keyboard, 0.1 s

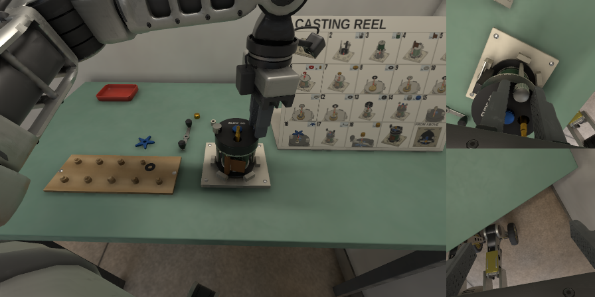R 465 128 121, 0 100 0, 93 0 -37, 110. L 67 227 288, 0 100 0, 21 0 -98, 26. Base. Head 22 45. Camera 1203, 0 71 70, 100 0 0

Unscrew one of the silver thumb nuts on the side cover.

-
